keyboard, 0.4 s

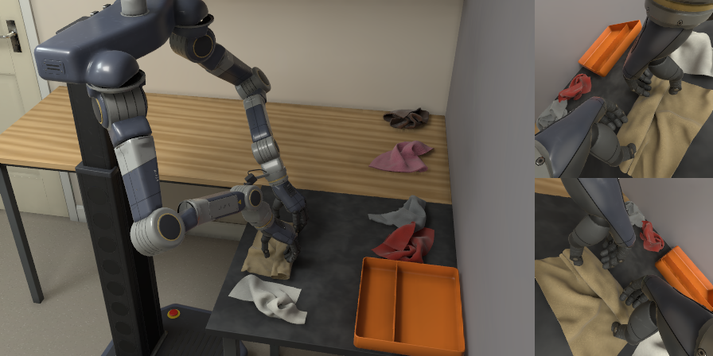R 12 1093 1322, -13 99 2, 97 12 20, 40, tips 15 19 124, 21 74 125, 4 73 125, -13 75 122, -28 77 109. L 38 1080 1430, -13 99 4, -80 -13 59, 40, tips 15 -20 124, 21 -74 125, 4 -74 125, -12 -75 122, -28 -77 109. Base. Camera 1129, -1 54 84, 100 1 0

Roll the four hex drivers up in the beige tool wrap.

R> a3 z2 middle 1 1 0 L> d1 f3
